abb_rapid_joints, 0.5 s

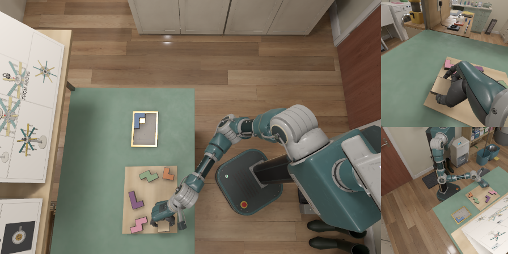R joints 9 22 -24 101 7 -55 68, 565 -98 60, 24 47 -85, 89 -46 -1, 31, tips 15 14 124, 15 76 125, 6 45 63, -10 42 56, -22 41 51. Torso joints 856. Base. Camera 400 -165 1172, -13 -21 -97, -86 50 0
MoveAbsJ [9.1,21.7,-23.7,100.6,7.4,-55.3,68.4], vmax, fine, tool0;
g_MoveTo 31.1;
Set_thumb [14.6,14.4,124.0];
Set_index [15.2,76.3,125.2];
Set_middle [6.4,44.8,62.9];
Set_ring [-9.8,41.8,56.4];
Set_little [-21.7,41.1,51.0];
Set_torso [855.8];
Set_base [0.0,0.0,0.0];

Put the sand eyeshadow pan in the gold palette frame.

MoveAbsJ [4.7,22.0,-19.2,104.8,2.8,-58.6,73.0], vmax, fine, tool0;
g_MoveTo 15.9;
Set_thumb [15.0,22.9,123.1];
Set_index [15.3,67.7,124.2];
Set_middle [6.4,45.0,62.5];
Set_ring [-10.8,42.8,55.4];
Set_little [-21.7,42.1,51.0];
Set_base [-0.1,0.1,0.0];
